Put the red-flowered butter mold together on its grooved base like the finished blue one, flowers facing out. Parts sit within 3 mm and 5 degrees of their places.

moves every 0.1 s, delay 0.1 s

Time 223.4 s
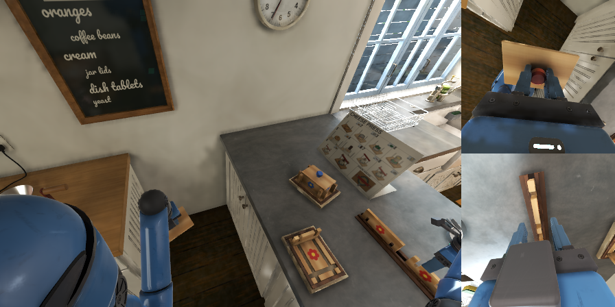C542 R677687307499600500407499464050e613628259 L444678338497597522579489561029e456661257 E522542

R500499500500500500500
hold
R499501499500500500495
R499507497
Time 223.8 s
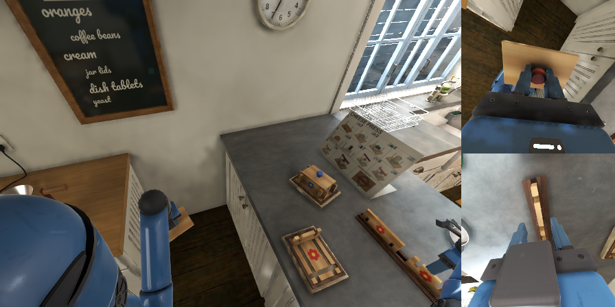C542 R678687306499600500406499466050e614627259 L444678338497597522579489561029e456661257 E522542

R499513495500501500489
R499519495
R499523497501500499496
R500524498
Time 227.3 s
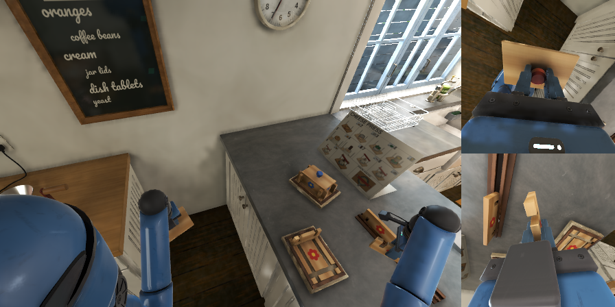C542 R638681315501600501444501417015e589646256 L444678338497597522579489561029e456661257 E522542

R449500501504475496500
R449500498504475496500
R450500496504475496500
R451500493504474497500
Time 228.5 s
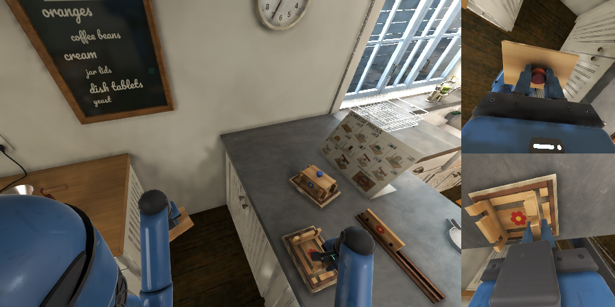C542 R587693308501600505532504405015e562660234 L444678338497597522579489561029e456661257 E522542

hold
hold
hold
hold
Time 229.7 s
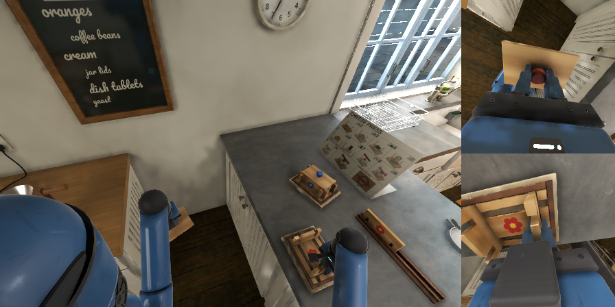C542 R587700308501600501532500405015e562659234 L444678338497597522579489561029e456661257 E522542

hold
R501503501
hold
hold
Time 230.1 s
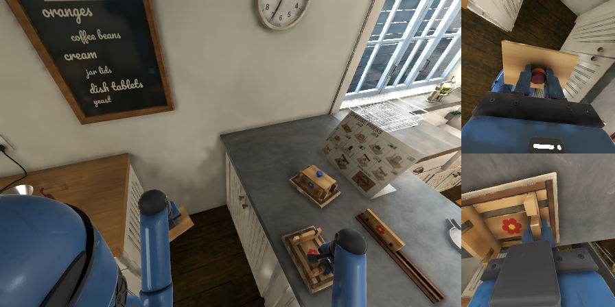C542 R587701308501600500532500405015e562660234 L444678338497597522579489561029e457661257 E522542

R501504501500500501519
R501502501
R501494501502500500500
R501483502505500499500
R501469502506500499500
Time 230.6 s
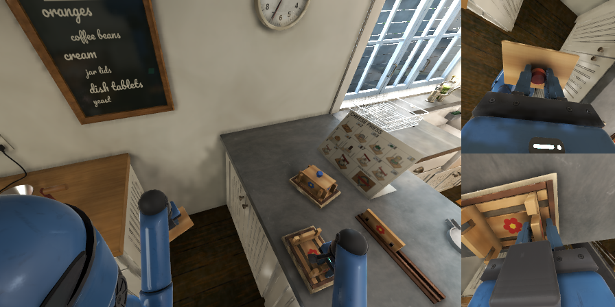C542 R587699308501600503532502405034e562660233 L444678338497597522579489561029e456661257 E522542

R503462501506501498500
R514466506506508498500
R527476511505516499503
R539488513502522501500
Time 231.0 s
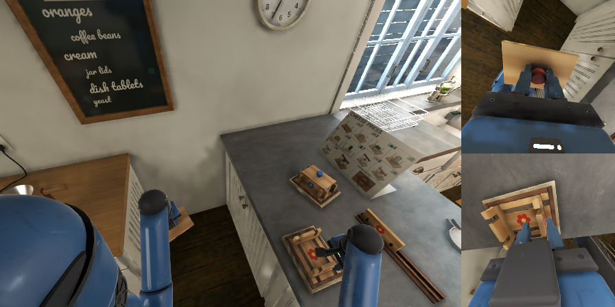C542 R592684311504599512524511403034e563659235 L444678339497597522579489561029e457661257 E522542

R548498513499525503505
R551501510497526503500
R551500506497526503507
R551499503496526503500
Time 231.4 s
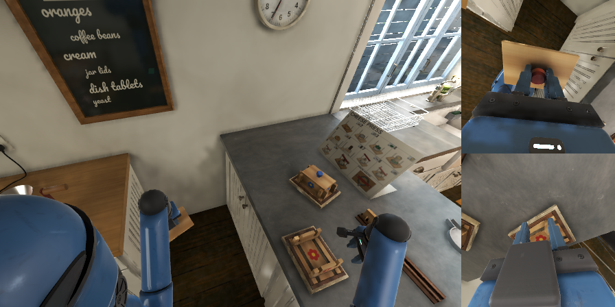C542 R612683315504600508485509401041e571656245 L444678338497597522579489561029e456661256 E522542

R550499500495525504500
R550500498496525503500
R551500496497524502504
R551500494498524501500
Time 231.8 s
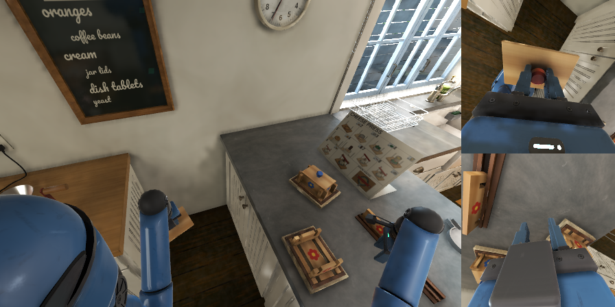C542 R635683315500600501448501414045e585648255 L444678338497597522579489561029e456661257 E522542

R551500491499524500500
R550500489500523500500
R549499487501522499504
R548499485500522499500
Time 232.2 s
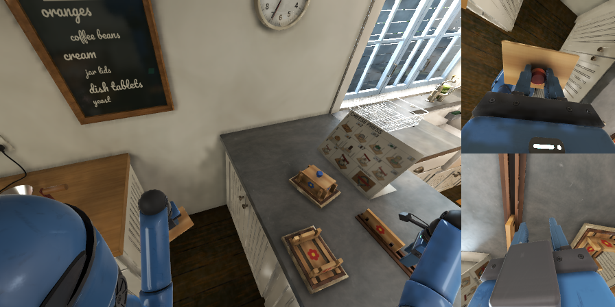C542 R658683311498600500421498438049e599640258 L444678338497597522579489561029e456661257 E522542

R545500484500520499500
R538500485500517499500
R528500488500513499500
R515499493500507499500
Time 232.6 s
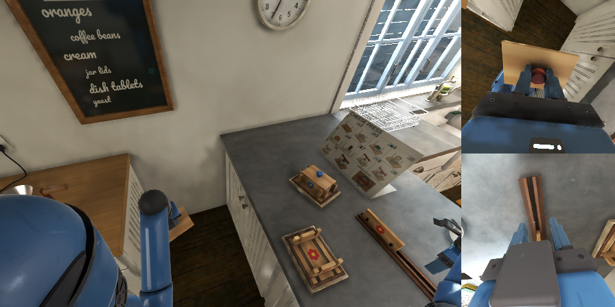C542 R676683305499600500407499463049e611630258 L444678338497597522579489561029e456661257 E522542

R504499498
hold
hold
R500500500
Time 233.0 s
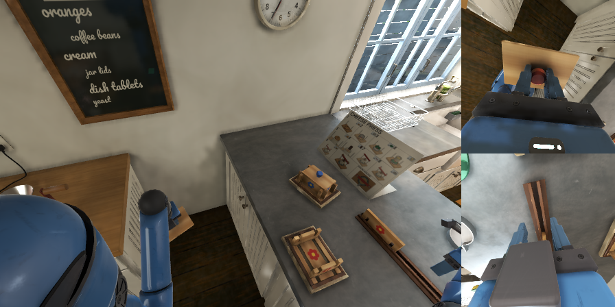C542 R679683304500600500406499467049e614628258 L444678338497597522579489561029e456661257 E522542

hold
B502501500
B506505500
B512510500
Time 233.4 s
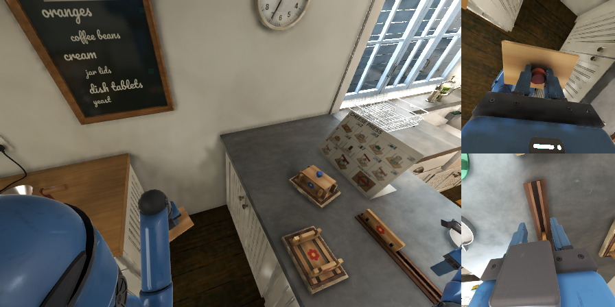C542 R679683304500600500406500467049e613628258 L444678339497597523579489561029e456661257 E522542

B518516500
B524520501
B528524501
B531526501
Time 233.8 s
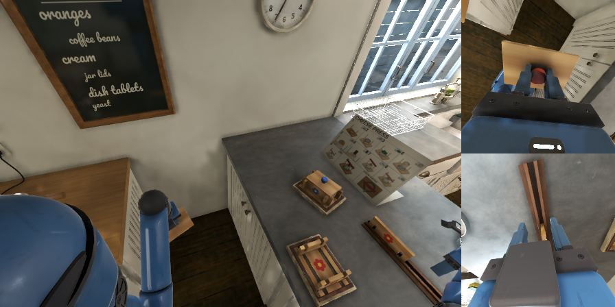C542 R679683304500600500406500467049e614628257 L444678339497597523579489561029e457661256 E522542

B532527500
B533527500
B532527501
B530525501
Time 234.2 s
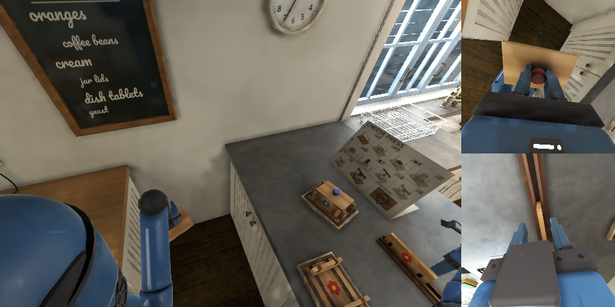C542 R679683304500600500406500467049e614628256 L444678338497597522579489561029e457661255 E522542

B527522500
B523519500
B517515501
B510509501
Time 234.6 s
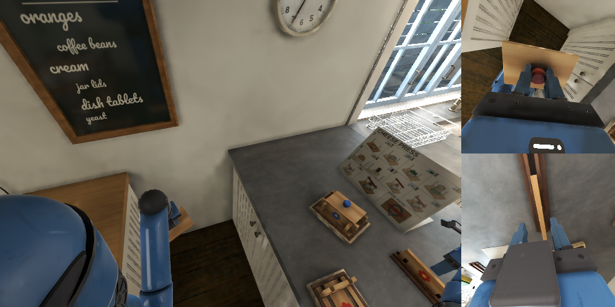C542 R679683304500600499406500467049e614628256 L444678338497597522579489561029e457661254 E522542

B504504500
hold
hold
hold
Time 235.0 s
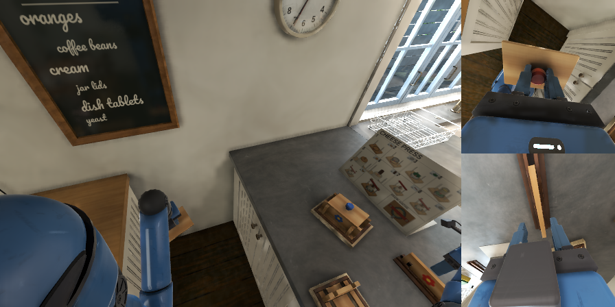C542 R679683304500600500406500467049e614628258 L444678338497597522579489561029e456661257 E522542

hold
hold
hold
hold
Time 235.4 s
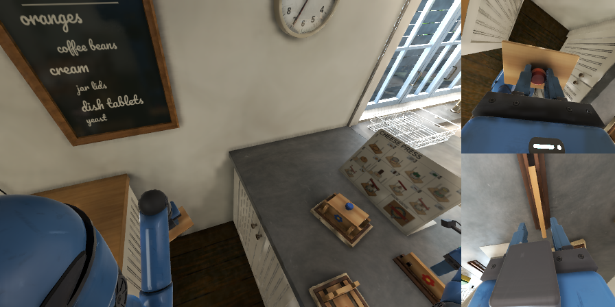C542 R679683304500600500406500467049e614628258 L444678338497597522579489561029e456661256 E522542

hold
E499500
E484502
E458506
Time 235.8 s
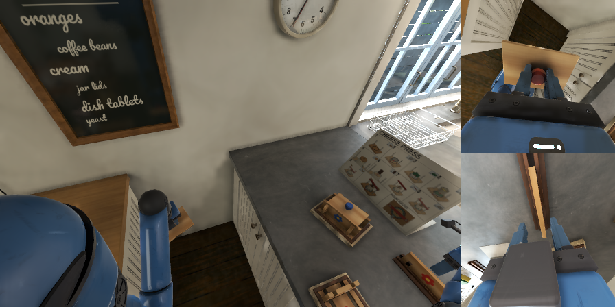C542 R678683305500600500406500466049e613628259 L443678338497597522578489561029e456661257 E522542

E431510
E420511
E432509
hold
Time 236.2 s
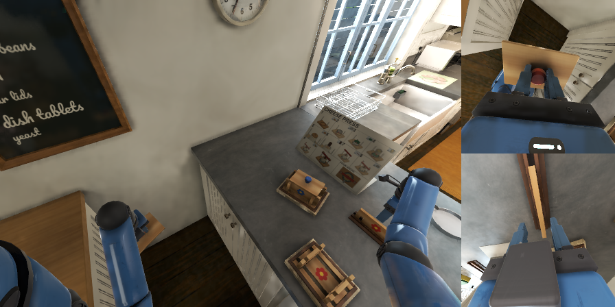C544 R650682351500600500419500442049e600627288 L415677318491597521559489580029e450660243 E506544

hold
hold
hold
hold
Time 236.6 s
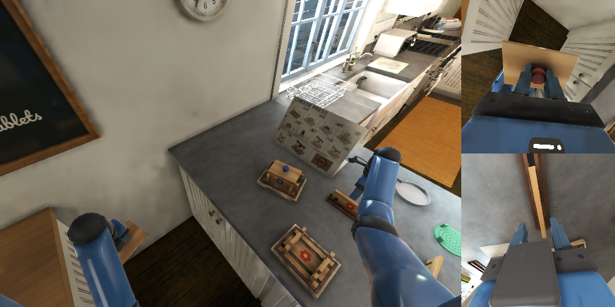C545 R637682365500600500425500434049e594627298 L406677309489597520550489586029e448660238 E500545

hold
hold
R497508500500500500497
R495517501500500500491
R495524501
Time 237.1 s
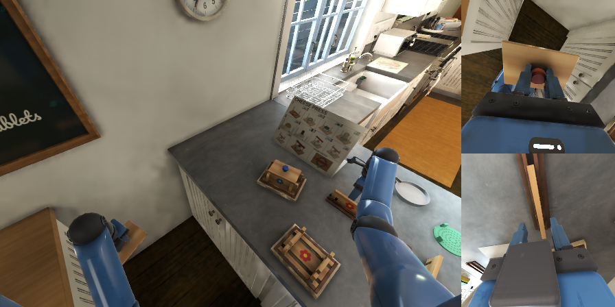C545 R636685365500600499425499434049e593627298 L406677309489597520550489586029e448660238 E500545

R495528501501500500486
R497529501
R499526500500500500494
R500522500
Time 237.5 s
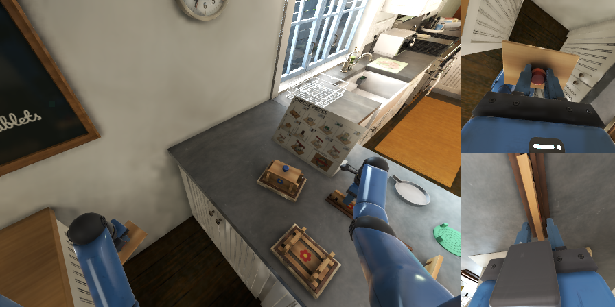C545 R634697365500600500425500434032e593628298 L406677309489597520550489586029e448660238 E500545

R500519500
R500511499
hold
R500499500501500499500
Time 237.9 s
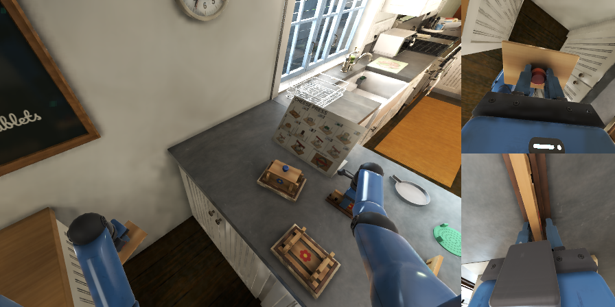C545 R634704365500600500425499434032e593625300 L406677309489597520550489586029e448660238 E500545

R500499500501500499468
R500500500500500500500
hold
hold
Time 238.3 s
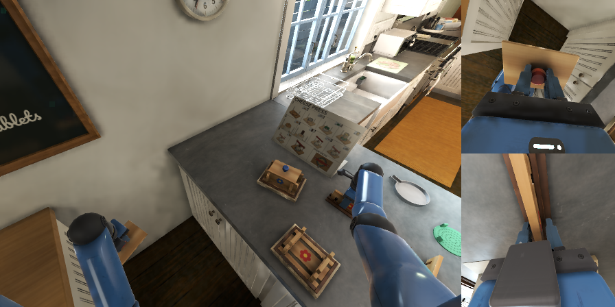C545 R634704366500600500425500434031e593626299 L406677309489597520550489586029e448660238 E500545

hold
hold
hold
hold
R500489499
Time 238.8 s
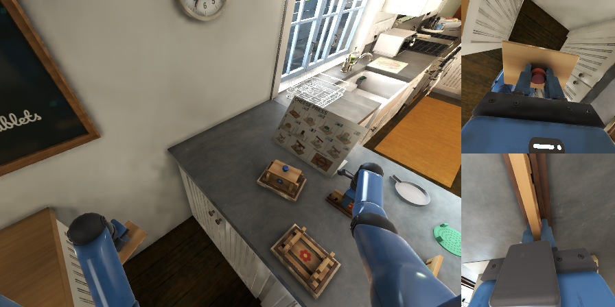C545 R634704365500600500425500434015e593626299 L406677309489597520550489586029e448660238 E500545

R500478499
R500467500
R498459500
R489459497
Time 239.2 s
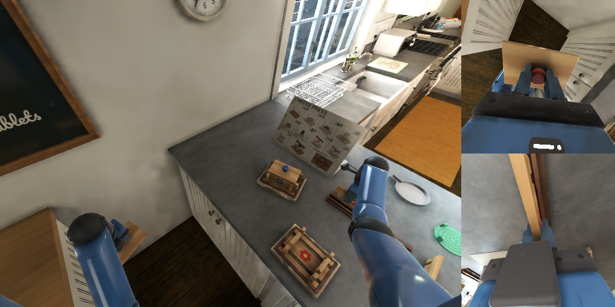C545 R634692366500600501425501434015e592629297 L406677309489597519550489586029e448660238 E500545

R478464493499499500500
R464477489
R453491485499499501500
R449498483
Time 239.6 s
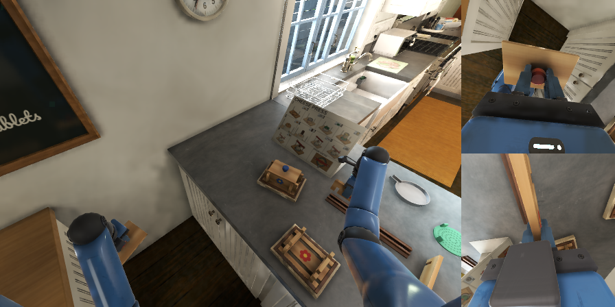C545 R622680362501600500426501433015e586635294 L406677309488597519550489586029e448660238 E500545

R449500483500498500500
R448501486502498499500
R447501491504498499500
R446500496504498500500
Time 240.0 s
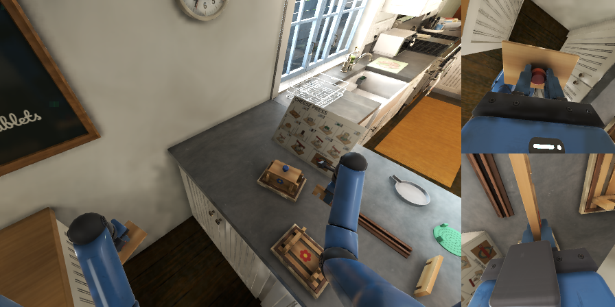C545 R600679355502600503427503431015e574646284 L406677309489597519550489586029e448660238 E500545

R446500500504498500500
R446500502503498500500
R446500502501498501500
R446500503500498502500
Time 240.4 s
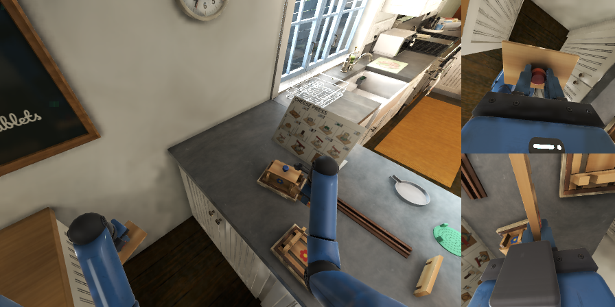C545 R576679355502600508430507429015e563651278 L406677309489597520550489586029e448660238 E500545

R446500503500498502500
R447500505500498501500
R447500507499497501500
R447500510498497501500
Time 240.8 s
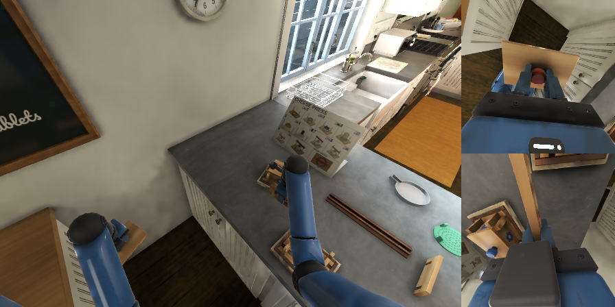C545 R552680357500600508432506427015e555651278 L406677309488597520550489586029e448660238 E500545

R448500511496498501500
R448499510495498500500
R448499508495498500500
R449499506497498500500
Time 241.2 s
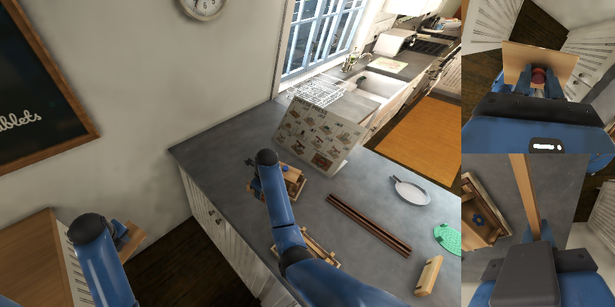C545 R528680361500600501434501425015e546647285 L406677309488597519550489586029e448660238 E500545

R452499504
R462499502501499500500
R473499500
R486499500500499501500
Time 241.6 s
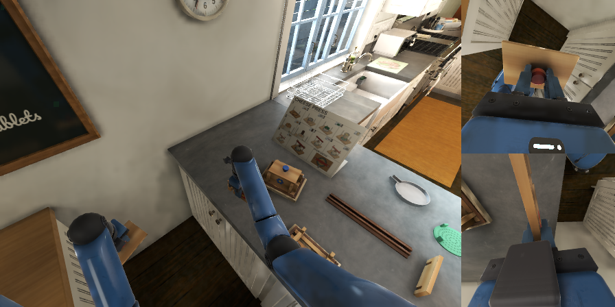C545 R509680362501600500436500423015e537642290 L406677309489597519550489586029e448660238 E500545

R496499500
hold
hold
hold
